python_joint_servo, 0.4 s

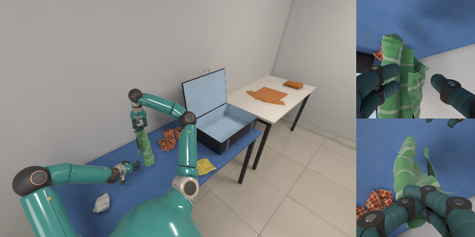R joints 165 72 -106 80 -56 106 159, 504 -251 384, 7 -1 -100, 50 87 3, 0, tips 0 6 140, 12 -6 141, -12 2 148. L joints 169 39 -120 127 36 -31 29, 446 -138 222, 53 -63 -57, 77 64 1, 36, tips 0 27 145, 12 -26 147, -12 -26 147. Torso joints 367. Base. Camera -267 97 1011, 64 -53 -56, -65 -76 -1
right.servo_j([2.882, 1.264, -1.853, 1.402, -0.984, 1.847, 2.783])
right.gripper.move(0.000)
right.move_thumb(0.000, 0.006, 0.140)
right.move_index(0.012, -0.006, 0.141)
right.move_middle(-0.012, 0.002, 0.148)
left.servo_j([2.957, 0.683, -2.101, 2.216, 0.629, -0.540, 0.504])
left.gripper.move(0.036)
left.move_thumb(0.000, 0.027, 0.145)
left.move_index(0.012, -0.026, 0.147)
left.move_middle(-0.012, -0.026, 0.147)
torso.move(0.367)
base.move(0.000, 0.000, 0.000)

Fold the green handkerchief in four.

right.servo_j([2.884, 1.263, -1.853, 1.401, -0.983, 1.849, 2.784])
right.move_thumb(0.000, 0.027, 0.124)
right.move_index(0.012, -0.020, 0.132)
right.move_middle(-0.012, -0.025, 0.130)
left.servo_j([2.900, 0.624, -2.051, 2.085, 0.732, -0.522, 0.385])
